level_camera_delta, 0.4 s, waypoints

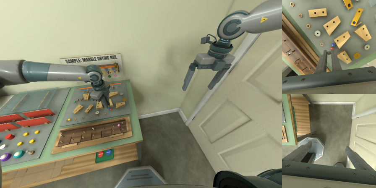R 290 320 360, 0 100 0, 100 0 7, 128. L -234 521 398, -1 100 1, 25 -1 97, 15. Base. Camera 597, 0 72 70, 100 0 0

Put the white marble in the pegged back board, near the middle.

R500500500500500500500 L482492373499454499497 B500500500
